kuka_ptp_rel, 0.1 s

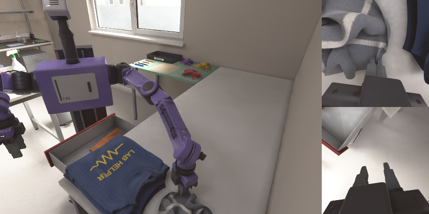R joints 126 62 62 127 -43 -101 -1, 399 -213 918, 0 1 -100, 100 3 0, 39. L joints 92 24 57 28 -33 -92 -53, 674 364 794, 0 0 -100, -99 -16 0, 4. Torso joints 654. Base. Camera 1056 154 1416, -82 26 -50, 30 95 0

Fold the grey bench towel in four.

L: GRIP(8.1)
